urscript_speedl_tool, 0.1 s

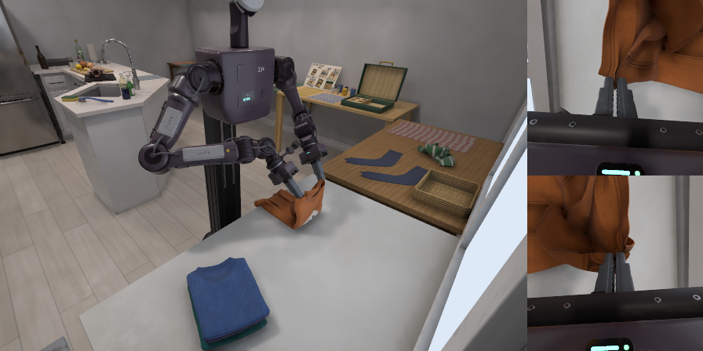R 139 533 768, 62 72 -32, 48 -67 -58, 2. L 239 519 869, 32 73 -61, -53 67 52, 4. Base. Camera 691, 1 51 86, 100 -2 0

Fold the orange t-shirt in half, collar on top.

speedl(in_tool([0.000, 0.000, 0.000, 0.00, 0.00, 0.00]), a=5) # right
rq_move(251) # right
speedl(in_tool([-0.002, -0.002, 0.012, 0.00, 0.00, 0.00]), a=5) # left
rq_move(241) # left
set_base([0.000, 0.000, 0.00])
